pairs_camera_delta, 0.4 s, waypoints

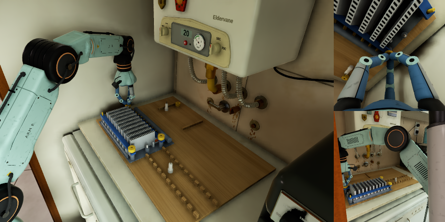R -177 -44 1016, -1 87 50, -69 -37 62, 3, tips 0 -9 146, 9 4 146, -7 7 146. Base. Camera 580, 1 -85 -53

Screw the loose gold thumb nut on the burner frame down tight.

position x=+0 y=+5 z=+3 rotation rx=-0.6 ry=+43.5 rz=+25.3 grip=+4 thumb thumb_x=+0 thumb_y=-2 thumb_z=+0 index index_x=+0 index_y=+3 index_z=+2 middle middle_x=-4 middle_y=-3 middle_z=+2 | base forward=+0 left=+0 turn_left=+0.0
